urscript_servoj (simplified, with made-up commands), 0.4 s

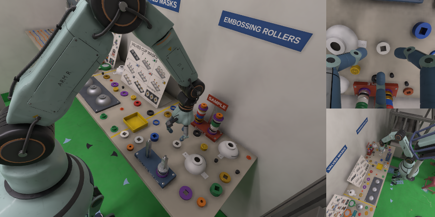R joints 15 28 106 2 40 -81, 454 -130 128, 0 -1 -100, 44 90 -1, 54, tips 0 -35 147, 30 18 147, -30 18 147. Torso joints 288. Base. Camera 24 -400 678, 57 51 -65, 73 -67 11
servoj([0.2680, 0.4843, 1.8471, 0.0397, 0.6922, -1.4121])
rq_move(158)
set_thumb([0.000, -0.035, 0.147])
set_index([0.030, 0.018, 0.147])
set_middle([-0.030, 0.018, 0.147])
set_torso([0.288])
set_base([0.000, 0.000, 0.0000])

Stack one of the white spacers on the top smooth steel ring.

servoj([0.2385, 0.6582, 1.7912, 0.0478, 0.5644, -1.4351])
rq_move(157)
set_index([0.031, 0.018, 0.147])
set_middle([-0.031, 0.018, 0.147])
